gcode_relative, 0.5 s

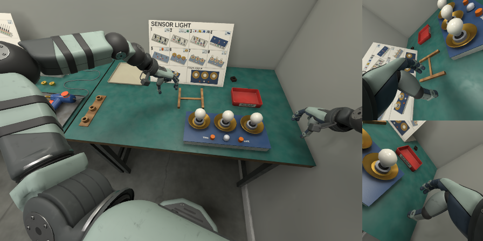R 539 -259 122, 1 -1 -100, 97 23 0, 60, tips 12 3 105, 20 75 105, 5 76 106, -8 34 56. L 541 260 121, 1 -1 -100, -72 69 -1, 60, tips 13 -3 104, 20 -75 105, 5 -75 105, -8 -34 55. Base. Head 22 54. Camera 122 28 547, 54 22 -81, 37 -93 0

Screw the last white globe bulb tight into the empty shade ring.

M2
